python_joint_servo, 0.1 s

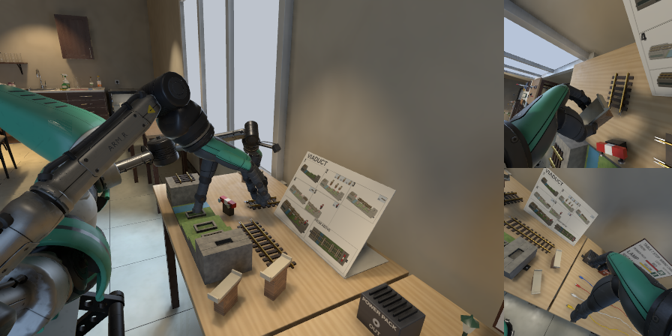R joints 33 118 32 115 117 -87 37, 401 -282 356, 0 0 -100, 100 0 0, 96, tips 15 -12 123, 21 106 124, 4 106 125, -13 107 122, -28 104 102. L joints 118 20 -87 50 56 -103 60, 700 249 176, -22 16 -96, -72 -69 5, 27, tips 15 -25 124, 24 -67 125, 6 -67 125, -10 -43 56, -22 -42 51. Torso joints 134. Base. Camera 235 -719 594, 41 84 -35, 90 -43 2
right.servo_j([0.571, 2.058, 0.551, 2.009, 2.046, -1.510, 0.641])
right.gripper.move(0.096)
right.move_thumb(0.015, -0.012, 0.123)
right.move_index(0.021, 0.106, 0.124)
right.move_middle(0.004, 0.106, 0.125)
right.move_ring(-0.013, 0.107, 0.122)
right.move_little(-0.028, 0.104, 0.102)
left.servo_j([2.060, 0.348, -1.516, 0.869, 0.973, -1.802, 1.046])
left.gripper.move(0.027)
left.move_thumb(0.015, -0.025, 0.124)
left.move_index(0.024, -0.067, 0.125)
left.move_middle(0.006, -0.067, 0.125)
left.move_ring(-0.010, -0.043, 0.056)
left.move_little(-0.022, -0.042, 0.051)
torso.move(0.134)
base.move(0.000, 0.000, 0.000)

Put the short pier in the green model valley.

right.servo_j([0.573, 2.055, 0.550, 2.009, 2.045, -1.511, 0.640])
left.servo_j([2.061, 0.350, -1.512, 0.902, 0.975, -1.840, 1.089])
left.gripper.move(0.013)
left.move_thumb(0.016, -0.041, 0.119)
left.move_index(0.022, -0.058, 0.123)
left.move_middle(0.006, -0.059, 0.122)
left.move_little(-0.021, -0.041, 0.052)
